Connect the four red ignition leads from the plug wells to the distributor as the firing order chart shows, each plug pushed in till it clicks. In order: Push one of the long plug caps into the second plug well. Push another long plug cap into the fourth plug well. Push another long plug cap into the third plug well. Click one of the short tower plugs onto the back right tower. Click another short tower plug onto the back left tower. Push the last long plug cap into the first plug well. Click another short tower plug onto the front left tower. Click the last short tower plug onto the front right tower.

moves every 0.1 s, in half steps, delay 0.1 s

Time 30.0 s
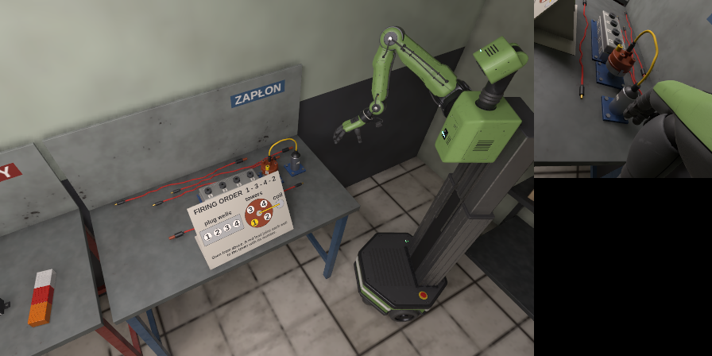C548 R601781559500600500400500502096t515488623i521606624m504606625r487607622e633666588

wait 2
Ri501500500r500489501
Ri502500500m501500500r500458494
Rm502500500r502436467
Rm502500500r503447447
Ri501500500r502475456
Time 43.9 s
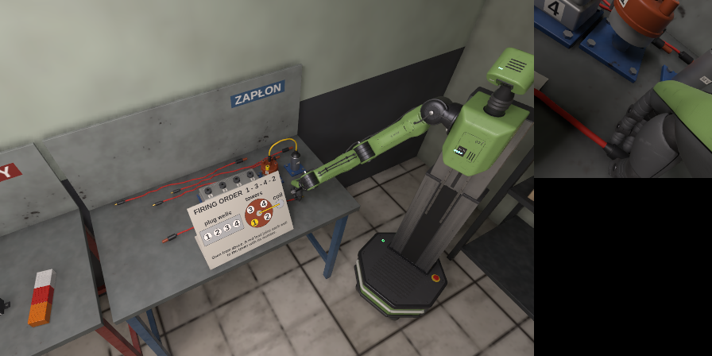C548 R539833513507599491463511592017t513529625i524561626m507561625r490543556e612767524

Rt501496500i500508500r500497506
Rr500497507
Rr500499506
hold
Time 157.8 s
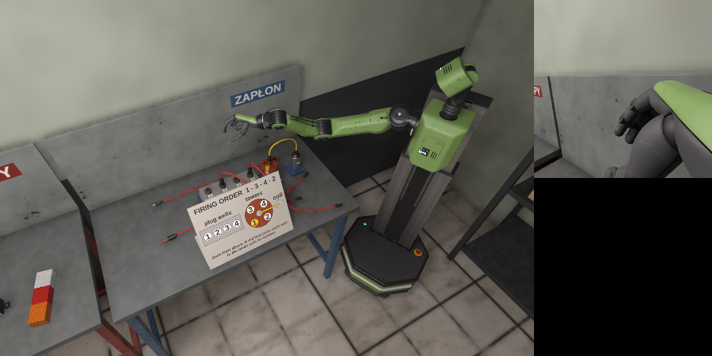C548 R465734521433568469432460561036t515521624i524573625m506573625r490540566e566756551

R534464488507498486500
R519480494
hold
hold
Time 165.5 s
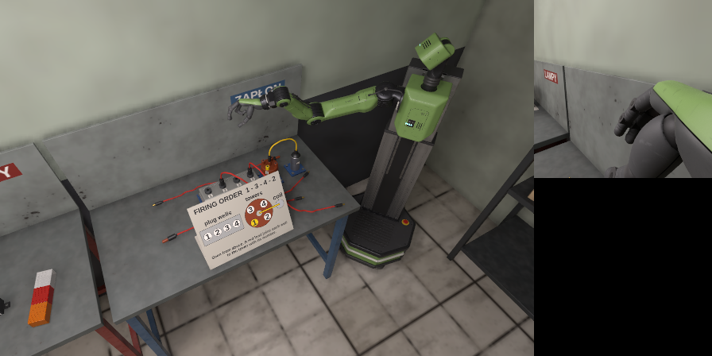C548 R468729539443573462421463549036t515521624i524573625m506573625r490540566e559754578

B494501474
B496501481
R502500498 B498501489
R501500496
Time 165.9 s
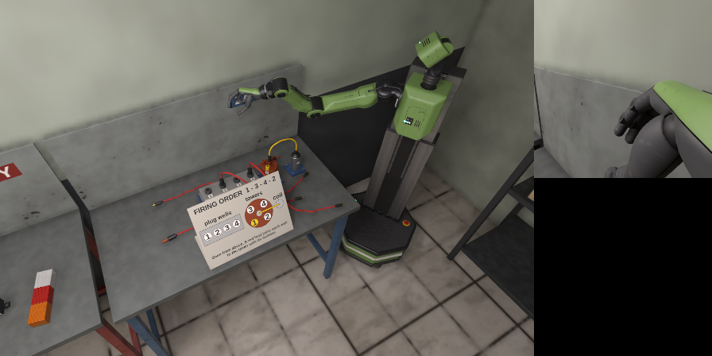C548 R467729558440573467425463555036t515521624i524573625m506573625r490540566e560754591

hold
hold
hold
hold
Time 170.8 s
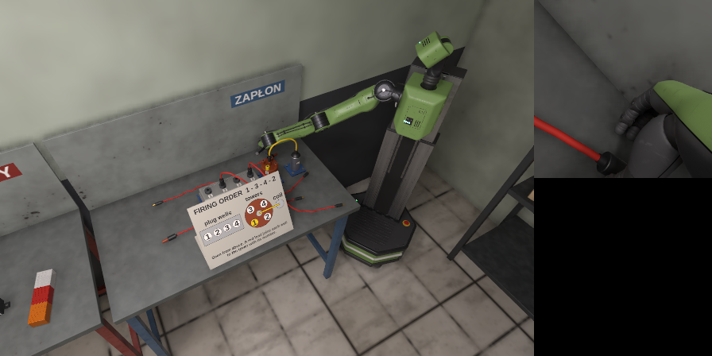C548 R503832589529595508455506589046t515514625i524574625m506576625r490540566e570777591

R499500504500500500500t501508499i499495500m500495499r500500499
Rt500502500i500499500m500497500r500500501
R498498502t500507499i500496500m500496499r500500499
R498500502t500501500i500502500m500501500r500500501
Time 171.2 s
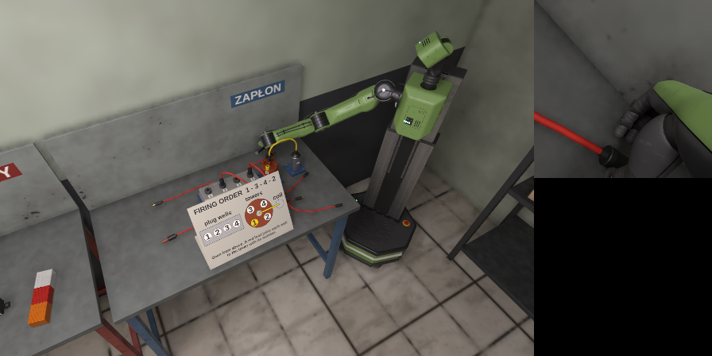C548 R503832590529595508455506589036t515520625i524571625m506572625r490540566e570777591

R499500504t500501500m500501500
Ri500502500
R499500504
hold
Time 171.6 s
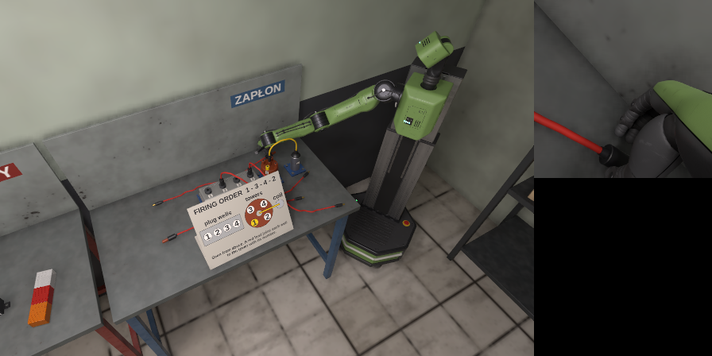C548 R502832591529595508455506589036t515521624i523573625m506573625r490540566e570776591

R498500502
R498500502
hold
hold
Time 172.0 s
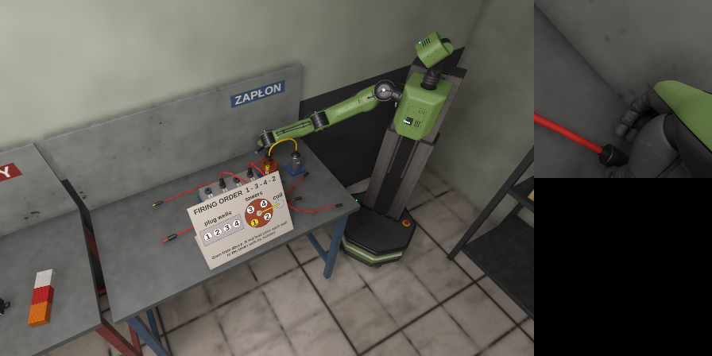C548 R502833591529595508455506589036t515521624i523573625m506573625r490540567e569776591

hold
R499500496500496500500
R499500494500492502500
R499502494500490502500
R499502494500492502500
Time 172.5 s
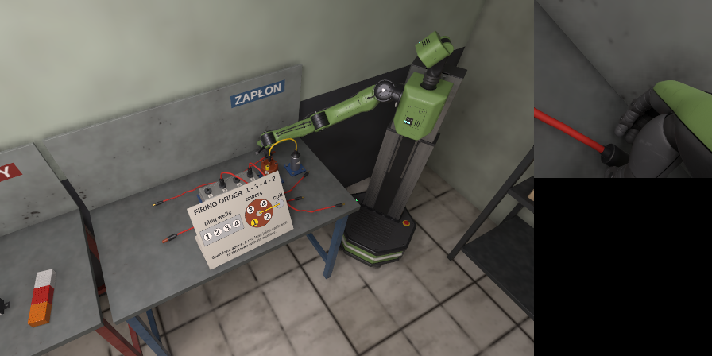C548 R502833591528596510451505587036t515521624i523573625m506573625r490540567e570777591

hold
R502500498500498500500
hold
Rt500506500i500495500m500496500
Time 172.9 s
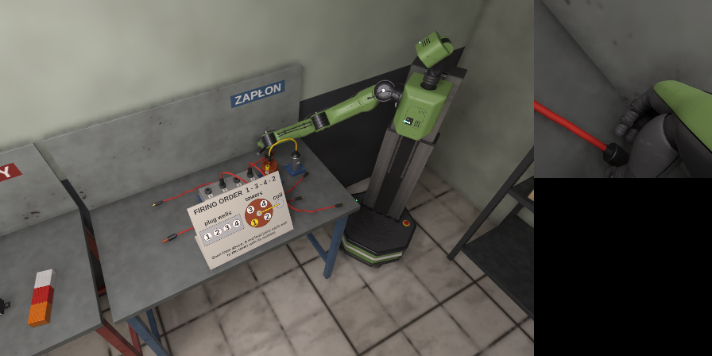C548 R502833590527596511449505586036t515521624i523573625m506573625r490540567e570778592

hold
Rm500495500
Rt500505500i500495500m500495500
R500500500t500504500i500495500m500496500
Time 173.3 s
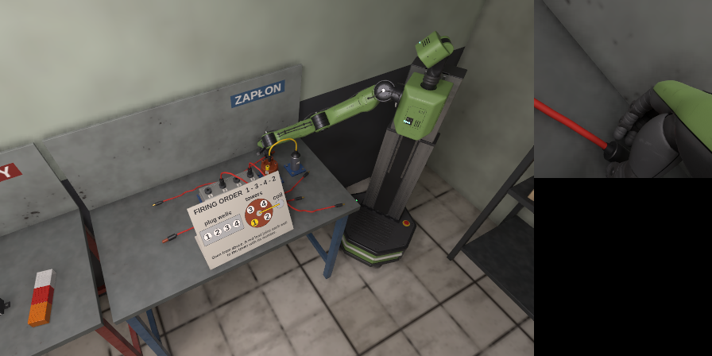C548 R502833590527596511449505586025t515527625i523567625m506567625r490540567e570778592

Rt500505500i500495500m500495500
Rt500504500i500495500m500495500
Rt500499500i500495500m500501500
Rt500505498i500498499m500498499r500500499
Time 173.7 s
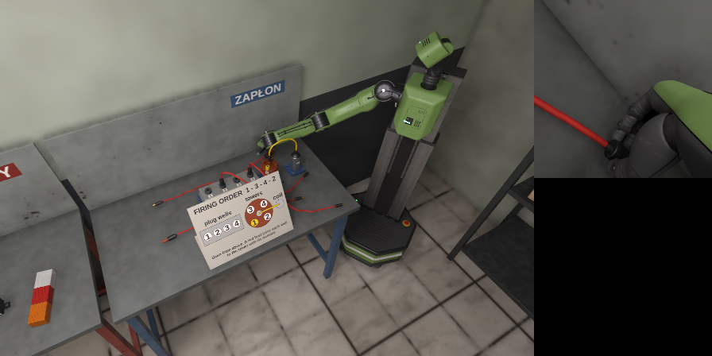C548 R502833590527596511449505586019t515529625i524563626m506564626r490540567e570778592

Rt501514495i499496498m500495497r500500497
Rt502524492i499492497m499490496
Rt502523492i498489497m499489496r500500497
R500496500i498489496r500500497
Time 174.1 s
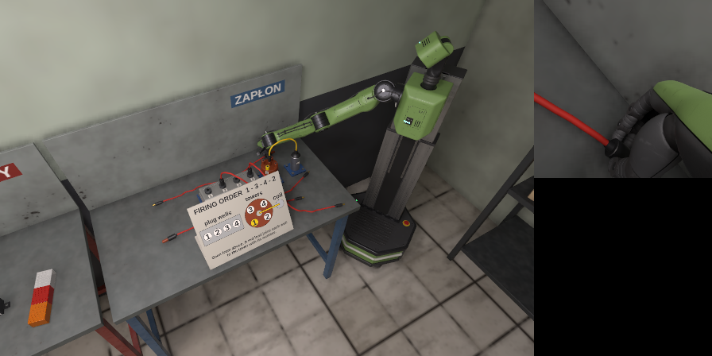C548 R502833590527596511449505586016t515532624i524563625m506564625r490540564e570778592

R498488502i498488496r500500497
R496476503502500500500r500500497
R499466504r500500497
R499464504
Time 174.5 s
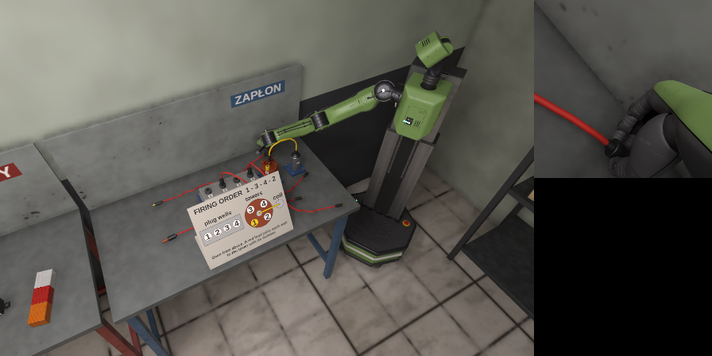C548 R501829590527596511449504586016t515532624i523562625m506564625r490540560e570777593

R499468504502500500500t502521493r500501497
R501476504
R500488502
Rr500501499
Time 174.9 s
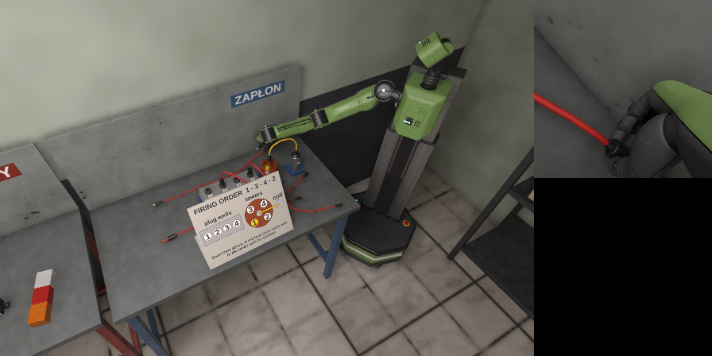C548 R501823591527595513449503586016t515532624i523562625m506564625r490541557e569775594

hold
hold
R493486497497506505500
R485468494493512509500
R478456489490516512500
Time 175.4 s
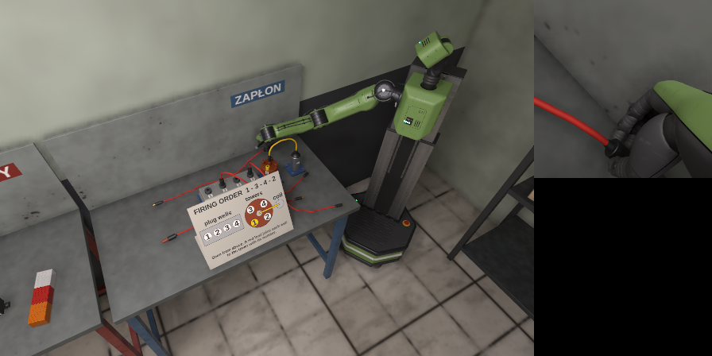C548 R499820591524597509452504588016t515532624i523562625m506564625r490542556e568773594

R473452484486520516500
R470450478485520519500
R470450476485518519500r500501499
R470448476485516519500
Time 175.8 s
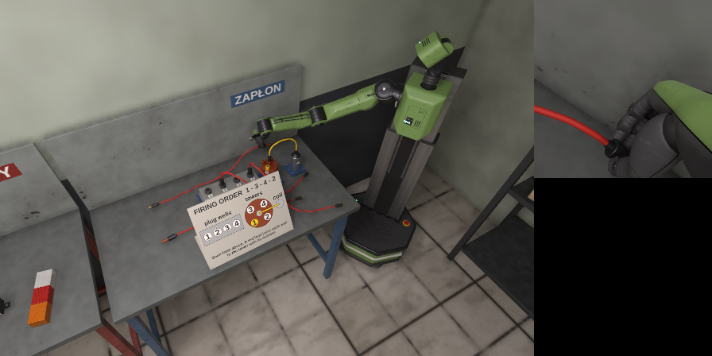C548 R492810586513599496465508593016t515532624i523562625m506564625r490542556e565767591

R468446477483516521500
R466442479483514521500
R469440481485512521500
R473438482485512519500
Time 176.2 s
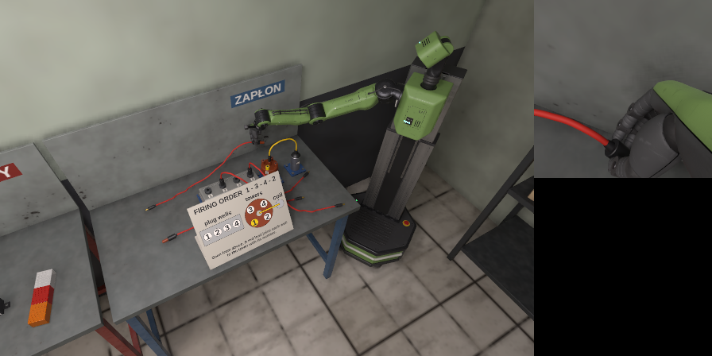C548 R485799581498599485473514595016t515532624i523562625m506564625r490543555e563762589

R475434484485514519500
R478428487483514519500
R480426489483516519500
R482430491485516519500
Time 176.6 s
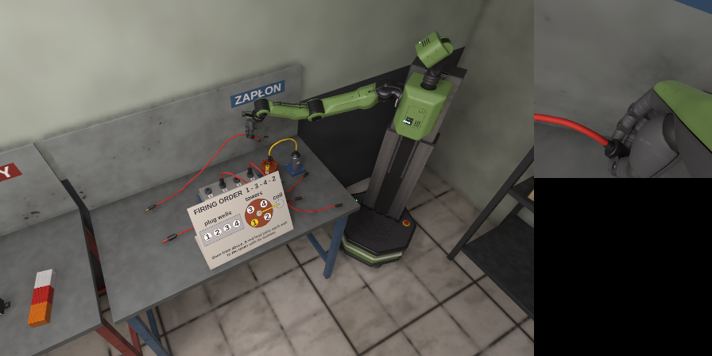C548 R479784578482595474480522595016t515532624i523562625m506564625r490543555e561756588

R487438492486514516500
R491452495490512514500
R495468497491510509500
R498484498495506505500
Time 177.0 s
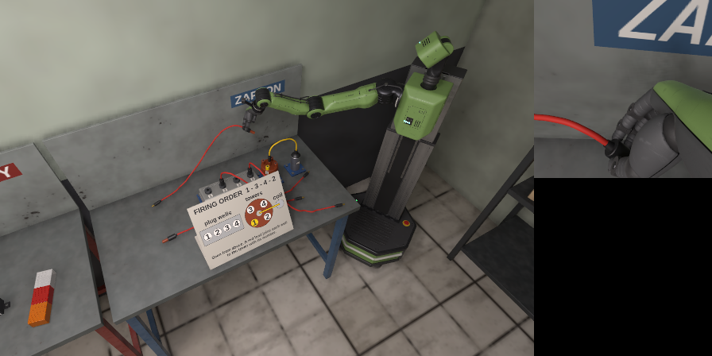C548 R476772576469589468487529595016t515532624i523562625m506564625r490543555e560751588

Rt501520493
hold
hold
B501500501
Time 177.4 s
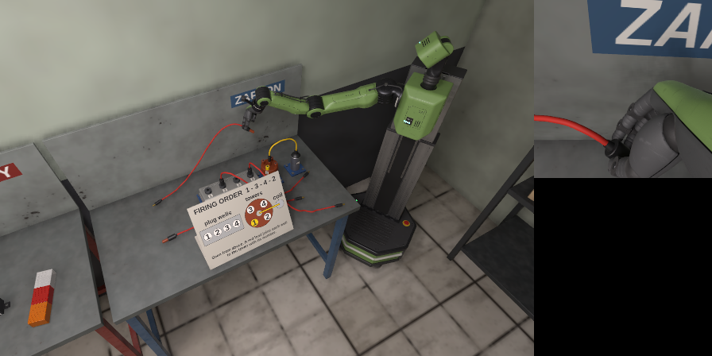C548 R476770576467589467489531594016t515532624i523562625m506564625r490543555e560751587

B509500508
B524500520
R499502490 B539501532
B548502540
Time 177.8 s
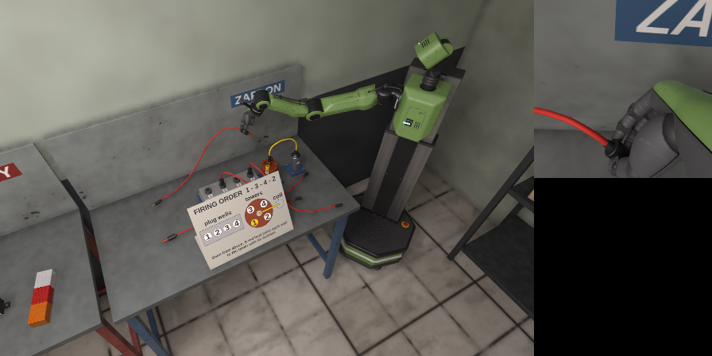C548 R473770564468588465485531594016t515532624i523562625m506564625r490543555e557750580

R499504486 B549502541
B543501535
B531501525
R504494512 B515500513
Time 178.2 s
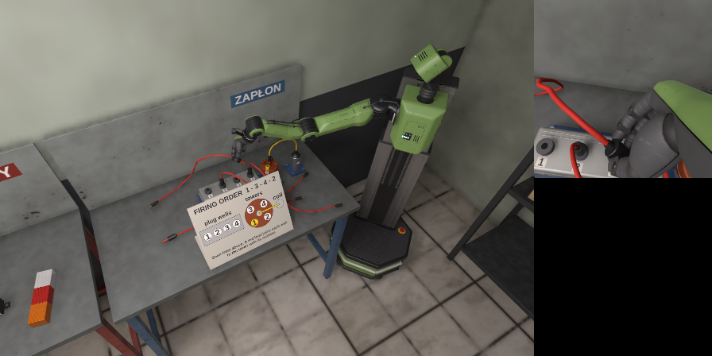C548 R466771518473589463474530592016t515532624i523562625m506564625r490543555e548751547

R502496510
hold
hold
hold
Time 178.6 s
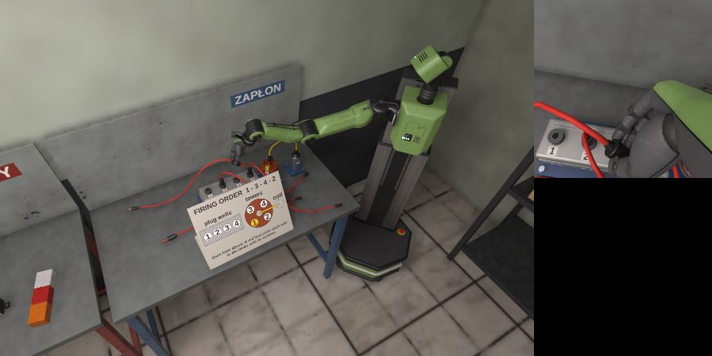C548 R466770516473589462473531591016t515532624i523562625m506564625r490543555e547751541

hold
hold
hold
hold
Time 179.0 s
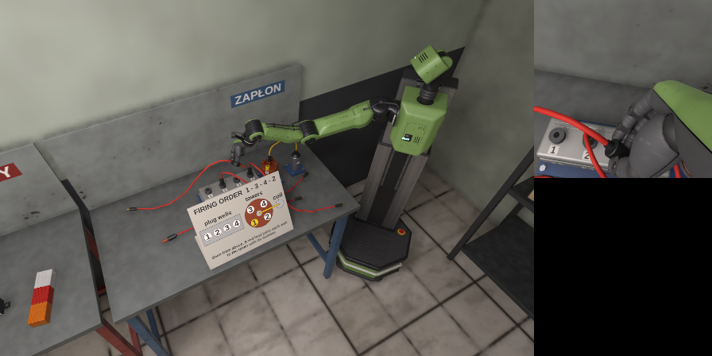C548 R466770515473589462473531591016t515532624i523562625m506564625r490543555e547751541

hold
hold
hold
hold
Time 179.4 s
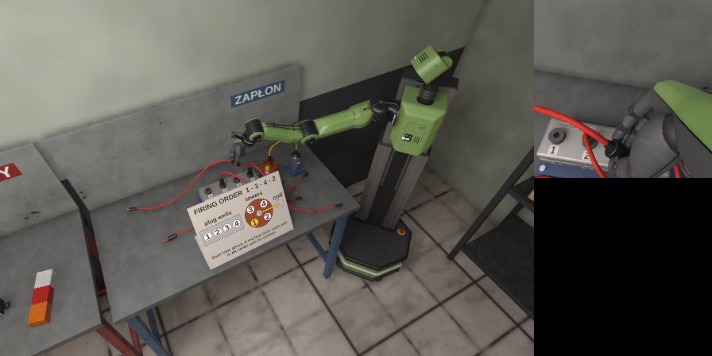C548 R466770515473589462473531591016t515532624i523562625m506564625r490543555e547751541

hold
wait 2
R494498510498508504500
R488496522496516510500t500519493i498488495m500489495
R482498532496524514500
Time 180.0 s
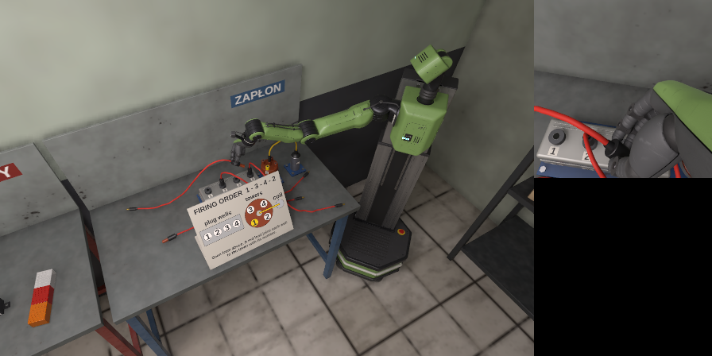C548 R466770516471588462475531592016t515532624i523562625m506564625r490543555e547751541

R478500538496528518500
R474496542496528522500
R469492546498524526500
R465484550500520530500
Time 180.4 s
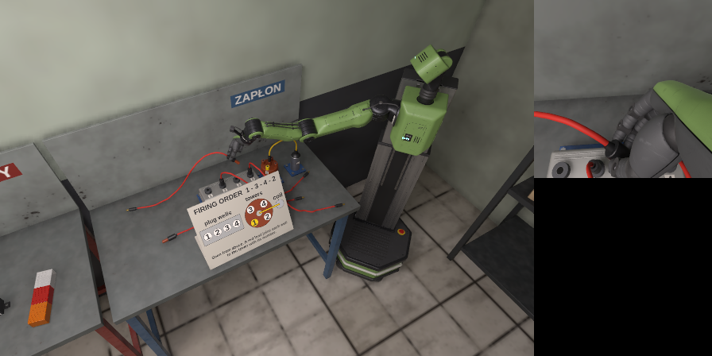C548 R460770524453582467489532594016t514531624i523561625m506563624r490543555e546753546

R463478552500516532500
R461476550502510534500
R461480546504506536500
R462484538506502536500
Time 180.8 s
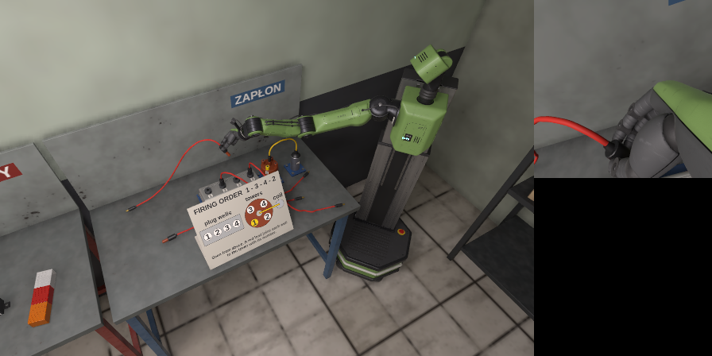C548 R451765536432568474493529595016t514531624i523561625m506563624r490543555e546754555

R462486532508496536500
R462490524508490536500
R464496516508486534500
R470502508508482530500
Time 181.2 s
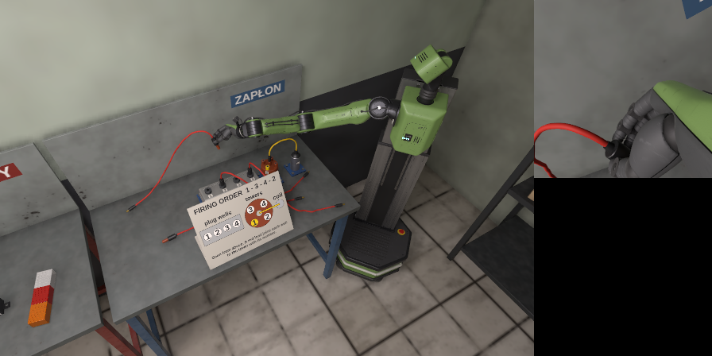C548 R442762543416548475484521596016t514531624i523561625m506563624r490543555e547756565

R474506500508478526500t502521493i499490497m500491497
R478512494508474524500
R482518488508470520500
R486522484506468516500
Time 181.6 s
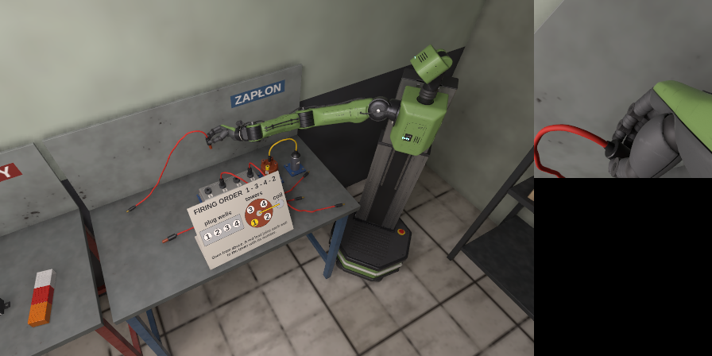C548 R435763543413533463465510593016t514531624i523562625m507563625r490543555e548757574

R492526480504468514500
R498530478504466510500
R504534478504464506500
R508536478504464504500
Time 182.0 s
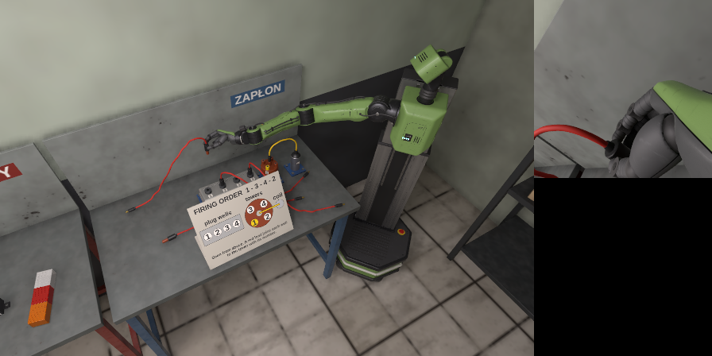C548 R434768538422526443442502581016t514531624i523562625m507563625r490543555e549756581

R514538478502464502500
R518538478500464500500i499489496m499490495
R522536480500464498500
R528536484500464496500
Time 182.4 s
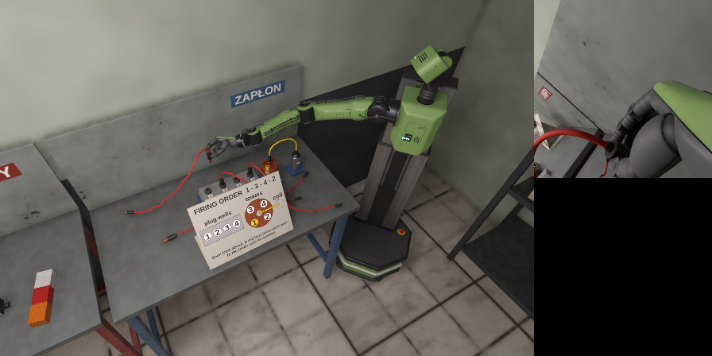C548 R437777532442526423420500560016t514531624i523562625m507563624r490543555e551756585

R532532486500464496500
R534530488500464496500
R538530490498464496500
R542528494498464496500
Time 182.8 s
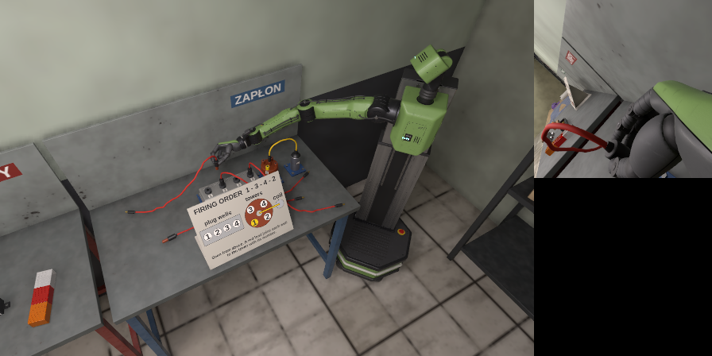C548 R444784529463527411408502539016t514531624i524561625m506563624r490543555e551756587

R546524497498464498500
R546520501498466498500
R544516502498470498500
R536512502498476498500
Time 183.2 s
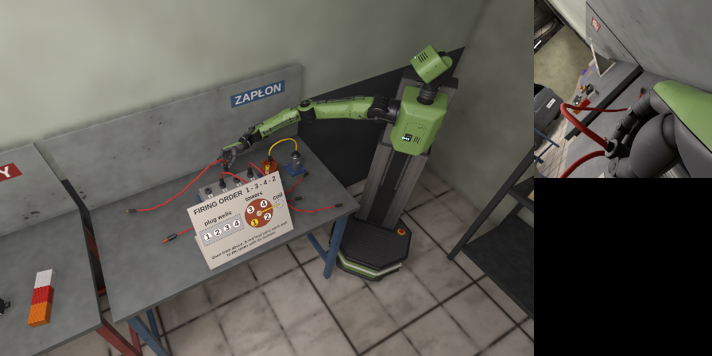C548 R456790528491526404401505511016t515531624i524562625m506563624r490543555e552757589

R526508502498484500500
R514504500498492500500
R506500500
R502498500500498500500
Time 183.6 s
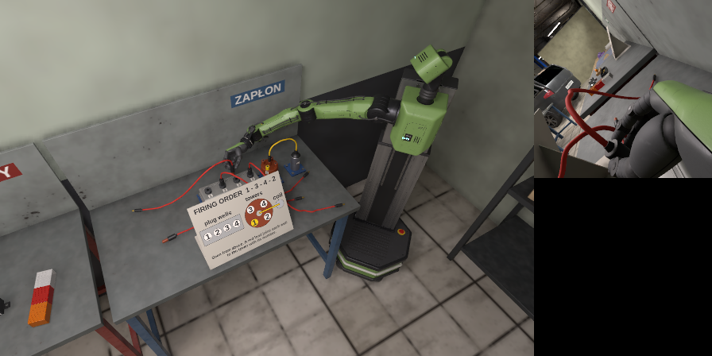C548 R461792528501525403400506501016t515531624i524562625m506563624r490543555e553758589

hold
hold
hold
hold
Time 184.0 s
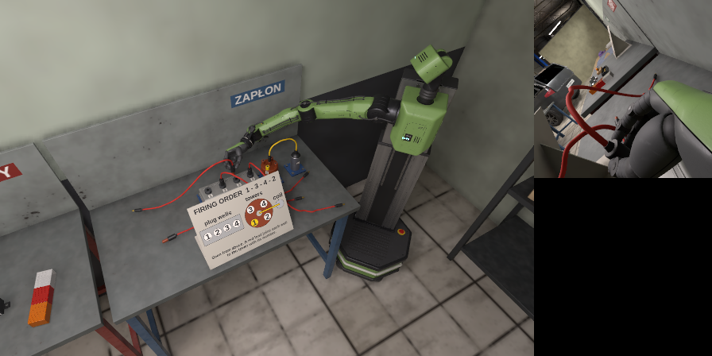C548 R461792528501525403400506500016t515531624i524562625m506563624r490543555e553758589

R508506500500498498500
R514516500500496496500t504531487i497484493m499486494
R514520500500498496500t505535484i497481492m499484493
R510520502t505536483m499483493
